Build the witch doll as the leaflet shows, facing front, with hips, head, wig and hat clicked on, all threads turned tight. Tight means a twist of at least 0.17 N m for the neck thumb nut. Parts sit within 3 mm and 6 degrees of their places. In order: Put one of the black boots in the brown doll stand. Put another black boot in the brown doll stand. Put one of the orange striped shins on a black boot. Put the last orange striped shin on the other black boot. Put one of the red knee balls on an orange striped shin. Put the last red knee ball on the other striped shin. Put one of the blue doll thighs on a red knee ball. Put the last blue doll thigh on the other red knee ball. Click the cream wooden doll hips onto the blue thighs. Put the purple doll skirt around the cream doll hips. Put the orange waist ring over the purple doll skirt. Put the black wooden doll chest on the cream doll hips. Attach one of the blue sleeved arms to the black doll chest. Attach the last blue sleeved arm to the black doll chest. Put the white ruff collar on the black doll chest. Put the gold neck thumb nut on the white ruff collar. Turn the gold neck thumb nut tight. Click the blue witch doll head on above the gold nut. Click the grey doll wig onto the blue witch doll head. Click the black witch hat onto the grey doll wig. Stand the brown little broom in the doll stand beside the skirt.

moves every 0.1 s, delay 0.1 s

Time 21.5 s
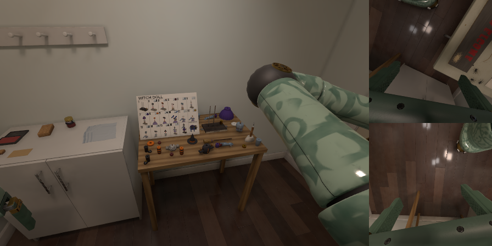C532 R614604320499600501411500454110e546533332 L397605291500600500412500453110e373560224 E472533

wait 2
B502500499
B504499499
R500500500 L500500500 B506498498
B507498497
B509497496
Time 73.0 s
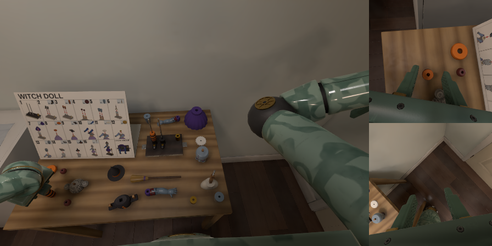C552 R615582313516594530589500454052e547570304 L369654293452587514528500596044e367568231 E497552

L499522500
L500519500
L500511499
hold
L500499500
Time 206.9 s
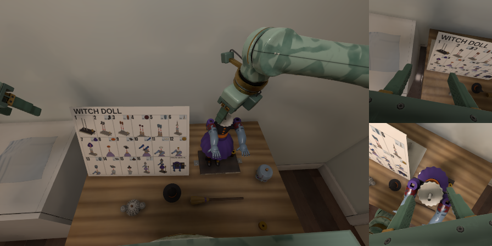C552 R530594328486598515573500568060e607543296 L395581320502594534600500496068e362545238 E497552

R547490490498505498500
R558508488497506497500
R563518486496506497500
R562521484496506497496
R557526479497507497500
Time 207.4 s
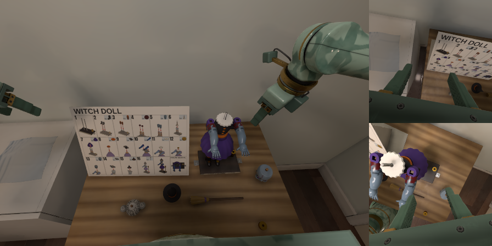C552 R558593322491599511580501560052e623541280 L395581320502594534600500496068e362545238 E497552

R548533472497507497500
R532541465497506497500
R517546459497506497496
R504548456497505498500
R496548456497504498500
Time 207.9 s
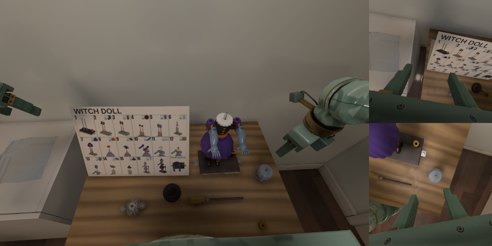C552 R575611308495600508586500551048e634545259 L395581320502594534600500496068e362545238 E497552

R492548455497504498500
R491548455498504499500
R492548455498504499500
R492547456498504499496e495519505
R492545458498504499500
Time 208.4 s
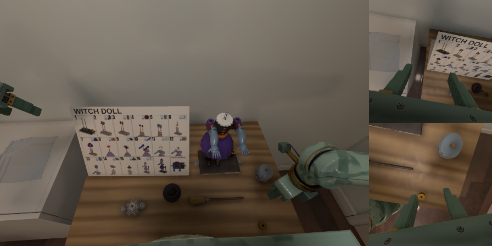C552 R571639282499600503590500543048e634553256 L395581320502594534600500496068e362545239 E497552

R493542461498503499500
R495534468498502499500
R496524477499502499500
R498512488
hold
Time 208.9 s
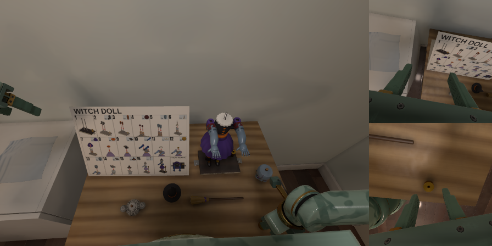C552 R568657266500600500592500538044e630564258 L395581320502594534600500496068e362545239 E497552

R500500500
R500500500
R500501500
R500509500
R499518500
R499523500
